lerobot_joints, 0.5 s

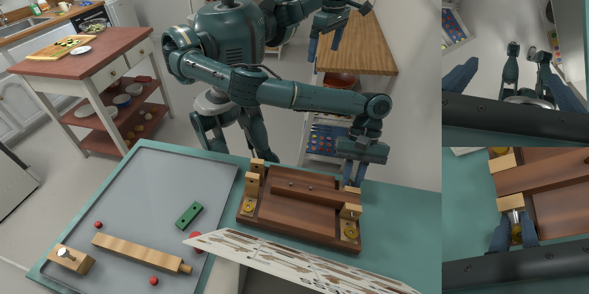R joints 93 -2 -108 51 -104 87 -70, 620 -67 90, 29 -40 -87, -82 -57 -1, 17. L joints 124 49 -91 124 -57 98 -102, 313 163 286, 0 0 -100, 0 -100 0, 110. Torso joints 415. Base. Camera 729 -515 613, -61 36 -70, 58 81 -10
{"right_j1.pos": 93.0, "right_j2.pos": -1.8, "right_j3.pos": -108.1, "right_j4.pos": 51.0, "right_j5.pos": -104.3, "right_j6.pos": 86.7, "right_j7.pos": -69.6, "right_grip.pos": 15, "left_j1.pos": 124.2, "left_j2.pos": 48.6, "left_j3.pos": -90.6, "left_j4.pos": 123.9, "left_j5.pos": -57.0, "left_j6.pos": 97.8, "left_j7.pos": -102.5, "left_grip.pos": 100, "t1.pos": 414.6, "forward.pos": 0.0, "left.pos": 0.0, "turn_left.pos": 0.0}

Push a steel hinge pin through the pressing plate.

{"right_j1.pos": 92.9, "right_j2.pos": -1.4, "right_j3.pos": -108.0, "right_j4.pos": 50.8, "right_j5.pos": -104.1, "right_j6.pos": 86.4, "right_j7.pos": -70.4, "right_grip.pos": 0, "left_j1.pos": 124.2, "left_j2.pos": 48.5, "left_j3.pos": -90.6, "left_j4.pos": 123.8, "left_j5.pos": -57.1, "left_j6.pos": 97.7, "left_j7.pos": -102.4, "left_grip.pos": 100, "t1.pos": 414.6, "forward.pos": 0.1, "left.pos": 0.1, "turn_left.pos": 0.0}
